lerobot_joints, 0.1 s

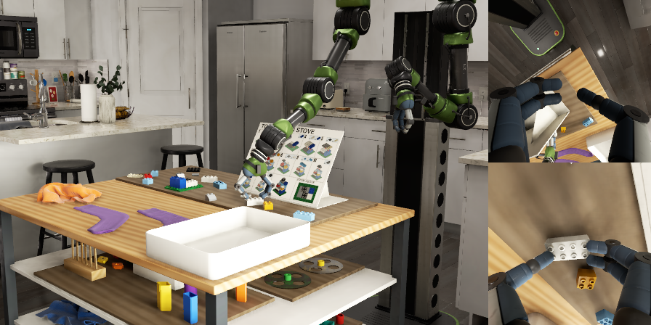R joints -4 37 32 147 38 52, 705 -219 904, 0 0 -100, -88 47 0, 44, tips 0 -30 130, 12 30 130, -12 30 131. L joints -26 -14 142 138 110 55, 342 169 1146, 0 0 -100, 64 77 0, 20, tips 0 19 129, 12 -18 131, -12 -18 131. Torso joints 821. Base. Camera 2272 1160 1410, -73 -66 -18, -67 74 0
{"right_j1.pos": -3.6, "right_j2.pos": 37.0, "right_j3.pos": 32.1, "right_j4.pos": 146.9, "right_j5.pos": 38.4, "right_j6.pos": 52.5, "right_grip.pos": 35, "right_thumb_x.pos": 0.0, "right_thumb_y.pos": -30.4, "right_thumb_z.pos": 129.5, "right_index_x.pos": 11.5, "right_index_y.pos": 30.2, "right_index_z.pos": 130.4, "right_middle_x.pos": -11.5, "right_middle_y.pos": 30.3, "right_middle_z.pos": 131.0, "left_j1.pos": -26.2, "left_j2.pos": -14.2, "left_j3.pos": 142.0, "left_j4.pos": 138.3, "left_j5.pos": 110.3, "left_j6.pos": 55.0, "left_grip.pos": 16, "left_thumb_x.pos": 0.0, "left_thumb_y.pos": 18.7, "left_thumb_z.pos": 129.2, "left_index_x.pos": 11.5, "left_index_y.pos": -18.5, "left_index_z.pos": 131.0, "left_middle_x.pos": -11.5, "left_middle_y.pos": -17.9, "left_middle_z.pos": 130.8, "t1.pos": 820.6, "forward.pos": 0.0, "left.pos": 0.0, "turn_left.pos": 0.0}

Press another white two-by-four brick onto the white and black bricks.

{"right_j1.pos": -3.7, "right_j2.pos": 36.5, "right_j3.pos": 33.5, "right_j4.pos": 147.5, "right_j5.pos": 39.2, "right_j6.pos": 51.7, "right_grip.pos": 23, "right_thumb_x.pos": 0.0, "right_thumb_y.pos": -21.1, "right_thumb_z.pos": 125.9, "right_index_x.pos": 11.5, "right_index_y.pos": 23.2, "right_index_z.pos": 128.5, "right_middle_x.pos": -11.5, "right_middle_y.pos": 22.7, "right_middle_z.pos": 128.2, "left_j1.pos": -26.2, "left_j2.pos": -14.2, "left_j3.pos": 142.0, "left_j4.pos": 138.3, "left_j5.pos": 110.3, "left_j6.pos": 55.0, "left_grip.pos": 16, "left_thumb_x.pos": 0.0, "left_thumb_y.pos": 18.9, "left_thumb_z.pos": 129.3, "left_index_x.pos": 11.5, "left_index_y.pos": -18.9, "left_index_z.pos": 131.1, "left_middle_x.pos": -11.5, "left_middle_y.pos": -17.6, "left_middle_z.pos": 131.0, "t1.pos": 820.6, "forward.pos": 0.0, "left.pos": -0.1, "turn_left.pos": 0.0}
